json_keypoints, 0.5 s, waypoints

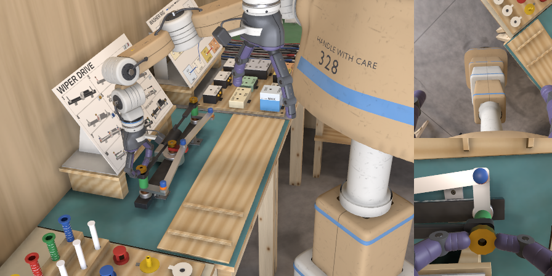R 423 -433 125, 0 0 -100, 83 55 0, 22, tips 0 -20 130, 0 19 130. L 347 21 526, 0 0 -100, 0 -100 0, 126, tips 0 75 146, 0 -74 147. Base. Camera 802 607 915, -42 -73 -54, -84 54 -7
{"right": {"points": [422.8, -432.7, 244.7, 405.1, -444.8, 124.7, 440.4, -421.3, 124.6], "thumb": [0.0, -20.4, 129.5], "index": [0.0, 18.5, 130.0]}, "left": {"points": [347.3, 21.0, 646.4, 347.0, -51.8, 526.2, 347.2, 94.3, 526.5], "thumb": [0.0, 74.6, 146.0], "index": [0.0, -74.0, 146.6]}, "base": [0.0, 0.0, 0.000]}

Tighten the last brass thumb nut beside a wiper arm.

{"right": {"points": [423.0, -432.5, 244.3, 410.9, -424.5, 124.4, 433.9, -440.0, 124.2], "thumb": [0.0, -12.6, 125.9], "index": [0.0, 4.6, 123.1]}, "left": {"points": [347.2, 20.8, 646.4, 346.9, -51.9, 526.2, 347.0, 94.2, 526.6]}, "base": [0.1, 0.0, 0.000]}
